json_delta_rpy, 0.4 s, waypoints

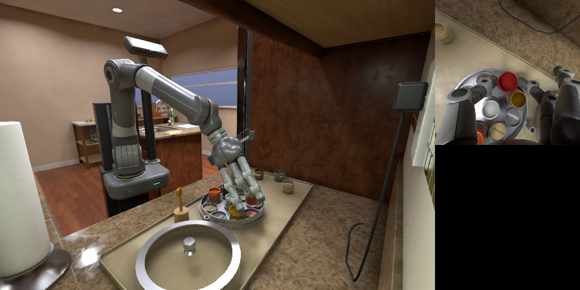R 691 201 100, 49 28 -82, 64 -76 12, 38, tips 0 -32 176, 30 99 174, 0 30 178, -30 98 175. Camera 1065 -210 371, -77 59 -24, 61 79 -1

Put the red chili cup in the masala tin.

{"arm": {"position": {"x": -0.1, "y": 0.2, "z": -8.9}, "rotation": {"roll": -0.1, "pitch": 0.0, "yaw": -0.1}, "grip": 0.15, "thumb": {"thumb_x": 0.0, "thumb_y": 8.2, "thumb_z": -1.9}, "index": {"index_x": 0.0, "index_y": -4.6, "index_z": 1.9}, "middle": {"middle_x": 0.0, "middle_y": -11.8, "middle_z": -2.9}, "ring": {"ring_x": 0.0, "ring_y": -0.1, "ring_z": 0.1}}}
